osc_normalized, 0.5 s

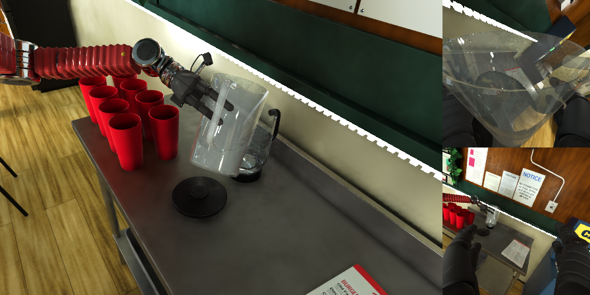R 455 -107 517, 13 99 -7, 92 -10 37, 126, tips 18 -74 147, 18 74 147, -18 74 147, -18 -74 147. L 343 617 262, 94 -5 -35, 19 -75 63, 119, tips 18 63 147, 18 -72 145, -18 -69 145, -18 61 148. Camera 630 83 638, -39 69 -60, 86 51 3

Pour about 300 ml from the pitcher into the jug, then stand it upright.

[0.000, 0.000, 0.000, 0.000, 0.000, 0.000, -1.00, 0.000, 0.000, 0.000, 0.000, 0.000, 0.000, 0.000, 0.000, 0.000, 0.000, 0.000, 0.000, 0.110, -0.253, -0.192, 0.514, -0.005, -0.099, -0.65, 0.000, 0.000, 0.000, 0.000, 0.000, 0.000, 0.000, 0.000, 0.000, 0.000, 0.000, 0.000]
